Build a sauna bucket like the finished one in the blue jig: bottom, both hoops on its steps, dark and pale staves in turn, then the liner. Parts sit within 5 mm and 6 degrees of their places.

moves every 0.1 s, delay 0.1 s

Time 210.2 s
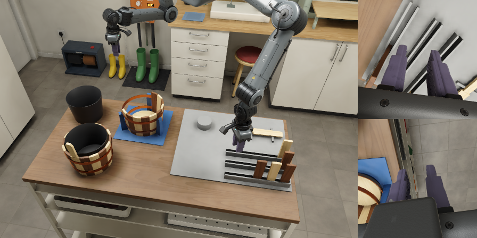C544 R411720612500600500509500600025e482683666 L565741457500600499480501598030e592609490

L544503478500519500500
L542507479501518500500
L529516485501514500500e489515496
L515525492500509500500e485522495
L505525499
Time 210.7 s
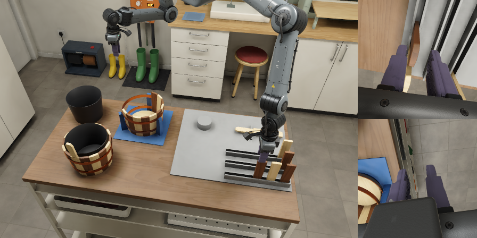C544 R412720612500600500509500600025e482683666 L587745446500600500513500599030e591612490

L500519499
L500510499
hold
hold
hold
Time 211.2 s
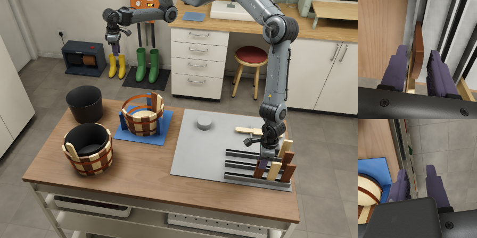C544 R411720612500600500509500600025e482683666 L589753446500600500516500599030e586619488

L500500499500503500479
L500500499500505500500
L500500499
hold
hold
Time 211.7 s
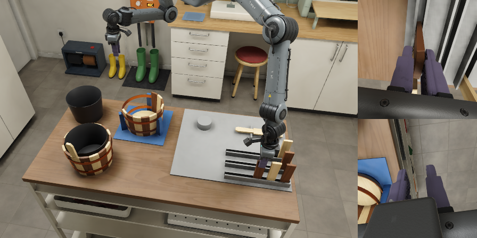C544 R411720612500600500509500600025e482683666 L589753446500600500521500598011e586619488

L500498500
L500489500
L500478500500500500497
L497464501500498500500
L492456504500495500500
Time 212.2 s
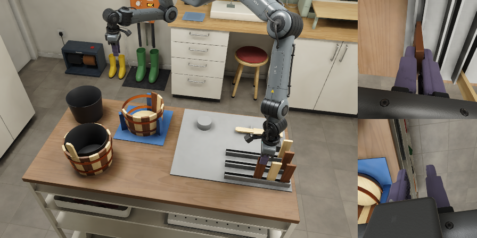C544 R411720612500600500509500600025e482683666 L589746446500600500520500598010e589615489

L479459512500490500500
L466469520500485500500
L457478525500484500500
L455485526501484500500
L454489526501483500500
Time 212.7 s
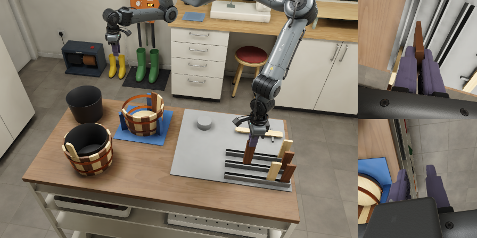C544 R411720612500600500509500600025e482683666 L572728455500600499497501600010e602603496

L453491527500483500500
L453492527500484500500
L454492527501484500500
L453491527501483501500
L454491527500483500500
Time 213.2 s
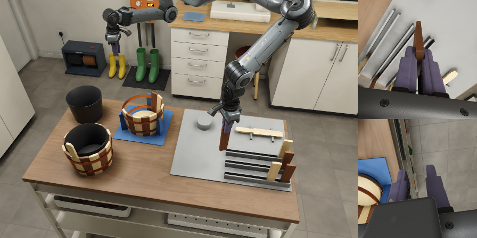C544 R411720612500600500509500600025e482683666 L547723469500600500466500594010e598604493

L454491527500484500500
L454492527500484500500e472505483
L454492526501483500500e468505483
L453490525500483500500e464508484
L455492528501484500500e462507485
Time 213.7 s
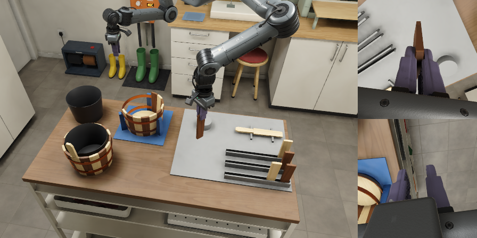C544 R411720612500600500509500600025e481683666 L521718484500600500438500579010e585608485

L454492527500484500500
L453491526500483500500
L453492527500483500500
L454493527500483500500
L454494527500483500500
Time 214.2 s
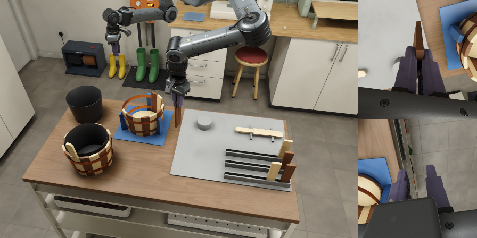C544 R411720612500600500509500600025e481683666 L495714498500600500417500556010e560612478

L454495527501483500500
L453496527501483500500e446503504
L453498527500484500500e443496507
L453499527500484500500e444495511
L454500527500483500500e445496516
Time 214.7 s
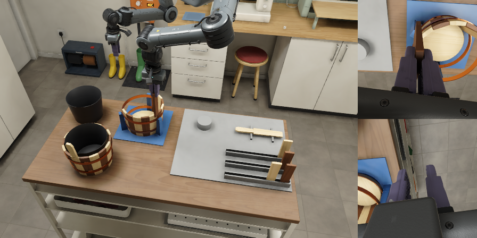C544 R411720612500600500509500600025e481683666 L469712513500600500404500528010e531615479

L454500527500483500500e447497520
L453499526500484501500
L453499526500484501500
L454500528500484500500e454499530
L456500526500485500500e457494531
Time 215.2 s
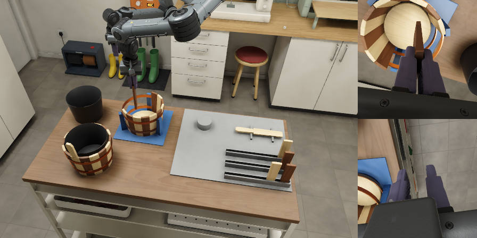C544 R411720612500600500509500600025e481683666 L443712528500600501400500496010e503615490

L464499520500488501500
L477500514500491500500
L488500507
hold
hold
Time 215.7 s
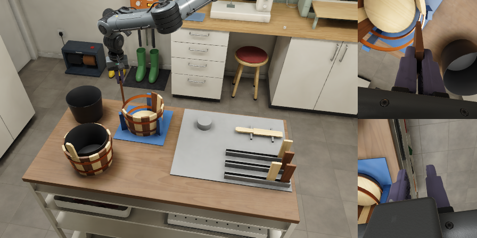C544 R411720612500600500509500600025e481683666 L429711536500600500402500479010e487615502

hold
L495516499500500496500
L490532497501500491500
L493540498501500493500
L500542497
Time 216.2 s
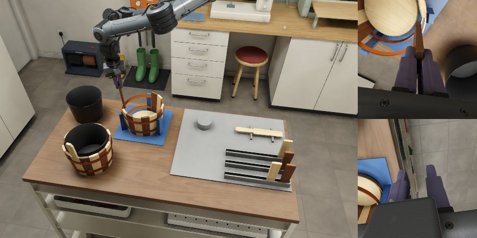C544 R411720612500600500509500600025e482683666 L426721535508600502403508479010e483619509

L504543496
L502540497
L500533498
L501526498
L500520498
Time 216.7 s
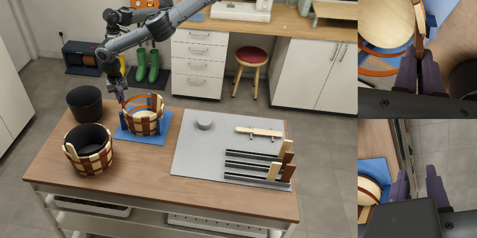C544 R411720612500600500509500600025e481683666 L427742533509600501403509479010e480631518

L499516498
L499515500
L500515500
L501514500
L502512500
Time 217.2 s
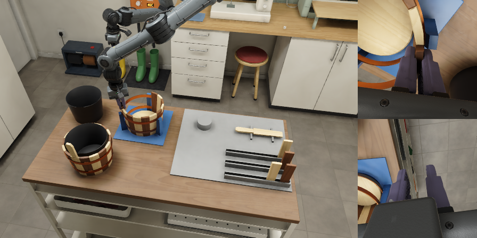C544 R411720612500600500509500600025e482683666 L427751533509600501403509479010e480637525

L501507500
hold
hold
hold
L500500500500500500520
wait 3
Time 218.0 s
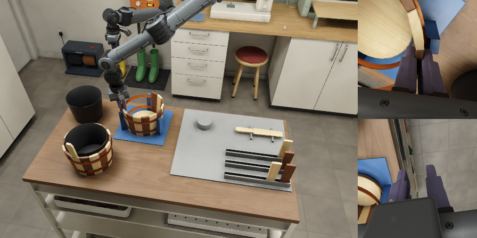C544 R411720612500600500509500600025e482683666 L427753533509600501403509479010e480639527

hold
hold
hold
hold
L499495500
L499485500
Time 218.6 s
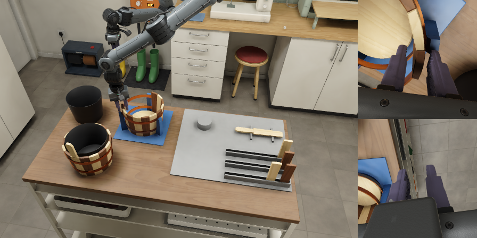C544 R411720612500600500509500600025e482683666 L427753533509600501403509479030e480639527

L505477496500503500500
L517473489500508500500e514475459
L530477482500511501500
L541488477500513500500
L547497476500515500500
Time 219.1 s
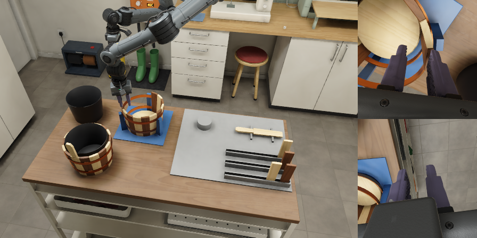C544 R411720612500600500509500600025e482683666 L434742529508600500401508489030e486630510

L548500476500515500500
L548500475500515500500
L547501476501515500500e535487471
L547501476501515501500e535486474
L547500475500514501500e539488476
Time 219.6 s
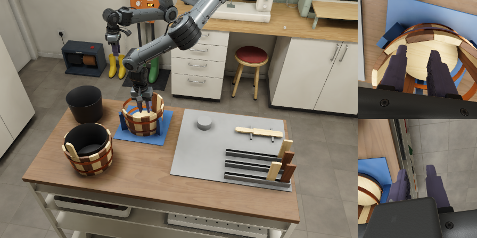C544 R411720612500600500509500600025e482683666 L460741516507600498402507518030e505624491

L547500475500514500500e546496479
L547500476501515500500e551497481
L548500476501515500500e554499485
L547500475500514501500e554498489
L547501475500514501500e555498493
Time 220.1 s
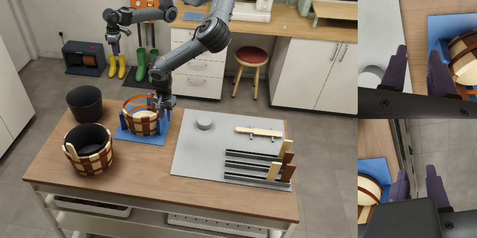C544 R411720612500600500509500600025e482683666 L487741502505600497411506545030e531620480

L547501475500515500500
L547500475501515500500e552494500
L546499475501515501500e553494504
L548500476501515500500
L547500476500515500500e546492509
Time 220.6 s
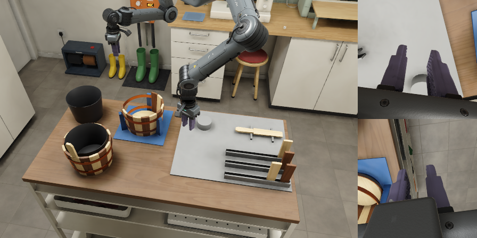C544 R411720612500600500509500600025e482683666 L513741489503600497426504568030e561617479

L546500475500515501500
L548501475501515500500
L547500475501515500500
L547500476500515501500
L548500476500515501500
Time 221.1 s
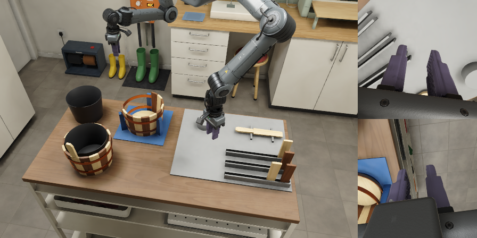C544 R411720612500600500509500600025e482683666 L539741475502600497448503586030e583612485

L547500476501515500500
L547500476501515500500
L547500476500515500500
L548500476500515500500
L547500476501515500500
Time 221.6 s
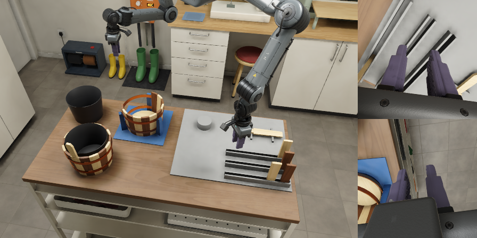C544 R411720612500600500509500600025e482683666 L566741462500600498475502597030e595608491

L547500475501515500500
L547500475500515500500
L547502476500515500500
L546505476500514499500
L537512481500512499500
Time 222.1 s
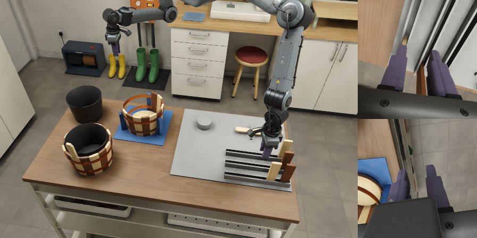C544 R411720612500600500509500600025e482683666 L592741449499600499503501600030e596609492

L522521489500509500500
L509525495500505500500e485527497
L502522499
L501515501
hold
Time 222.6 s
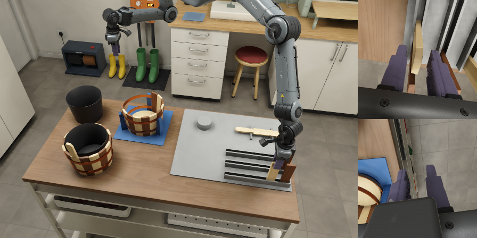C544 R411720612500600500509500600025e481683666 L604752444500600500517500599030e588621490

L500501499
hold
hold
L500500500500500500479
L500500499
L500500499
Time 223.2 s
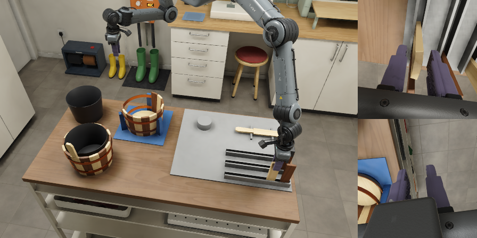C544 R411720612500600500509500600025e482683666 L604753444500600500517500599030e587622490

hold
hold
L500498500
L500490499
L500479499
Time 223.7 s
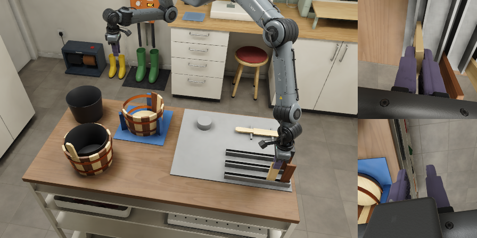C544 R411720612500600500509500600025e482683666 L603753443500600500517500599010e587622490

L499465500500499500497
L493456505500497500506
L481459513501493500500
L468469520501490500500
L459479524501489500500
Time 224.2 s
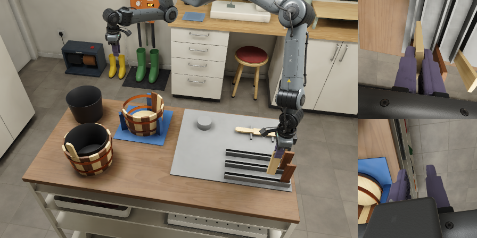C544 R412720612500600500509500600025e482683666 L600735446500600499512500599010e600606495

L456485526500488500500
L455489527500488501500
L455491527501489501500
L455492526501489500500
L455493526500488500500
